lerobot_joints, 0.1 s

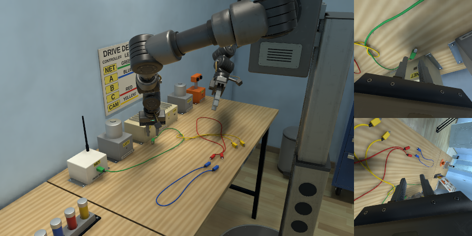R joints 50 49 -95 128 -29 -19 121, 294 -88 177, -2 72 -69, -31 65 69, 36. L joints 73 9 -124 75 -31 -9 93, 543 41 59, 16 -30 -94, 88 47 0, 28. Torso joints 934. Base. Camera 12 1101 681, 33 -84 -42, -93 -36 0
{"right_j1.pos": 49.5, "right_j2.pos": 48.6, "right_j3.pos": -95.1, "right_j4.pos": 128.3, "right_j5.pos": -29.5, "right_j6.pos": -19.0, "right_j7.pos": 121.4, "right_grip.pos": 33, "left_j1.pos": 73.4, "left_j2.pos": 9.3, "left_j3.pos": -123.6, "left_j4.pos": 74.7, "left_j5.pos": -30.7, "left_j6.pos": -8.6, "left_j7.pos": 93.5, "left_grip.pos": 26, "t1.pos": 933.9, "forward.pos": 0.0, "left.pos": 0.0, "turn_left.pos": 0.0}

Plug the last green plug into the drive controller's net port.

{"right_j1.pos": 49.5, "right_j2.pos": 48.7, "right_j3.pos": -95.1, "right_j4.pos": 128.3, "right_j5.pos": -29.4, "right_j6.pos": -19.0, "right_j7.pos": 121.3, "right_grip.pos": 33, "left_j1.pos": 71.0, "left_j2.pos": 8.4, "left_j3.pos": -124.0, "left_j4.pos": 71.1, "left_j5.pos": -29.4, "left_j6.pos": -7.8, "left_j7.pos": 91.7, "left_grip.pos": 24, "t1.pos": 933.9, "forward.pos": 0.0, "left.pos": 0.0, "turn_left.pos": 0.0}
